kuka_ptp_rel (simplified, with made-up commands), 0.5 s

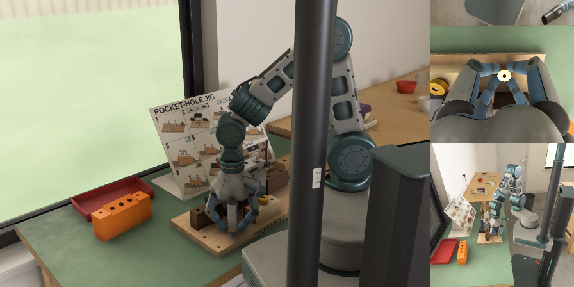R joints 35 -102 7 135 0 38 -1, 303 153 19, -1 0 -100, 38 92 0, 28, tips 0 -19 157, 25 0 157, 0 28 157, -21 0 158. Torso joints 586. Base. Camera -545 454 609, 89 -27 -37, -31 -95 -4

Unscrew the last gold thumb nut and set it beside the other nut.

PTP_REL {A1 0.64, A2 -0.56, A3 -6.97, A4 -3.12, A5 -0.03, A6 9.95, A7 18.28}
GRIP(40.0)
SET_thumb({thumb_x 0.0, thumb_y -9.5, thumb_z 0.1})
SET_index({index_x 2.9, index_y 0.0, index_z 0.1})
SET_middle({middle_x 0.0, middle_y 0.0, middle_z 0.3})
SET_ring({ring_x -7.5, ring_y 0.0, ring_z -0.7})
